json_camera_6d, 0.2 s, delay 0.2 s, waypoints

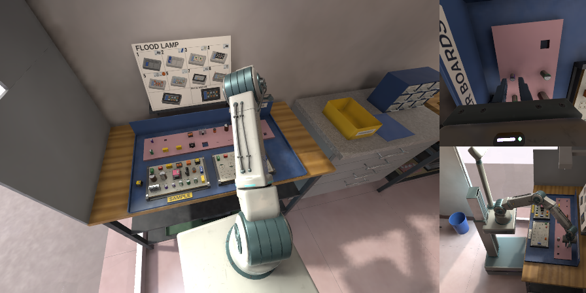R 169 -143 978, 0 63 77, 22 75 -62, 24. Base. Head -18 51. Camera 1531, 0 -63 -78
{"arm": {"position": [0.169, -0.143, 0.978], "rotation": [0.975, -0.170, 0.145, 0.223, 0.754, -0.618], "gripper": 0.024}, "base": [0.000, 0.000, 0.000], "head": [-0.312, 0.890]}

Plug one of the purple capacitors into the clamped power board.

{"arm": {"position": [0.171, -0.135, 0.988], "rotation": [0.970, -0.185, 0.156, 0.242, 0.753, -0.612], "gripper": 0.024}, "base": [0.000, 0.000, 0.000], "head": [-0.310, 0.890]}
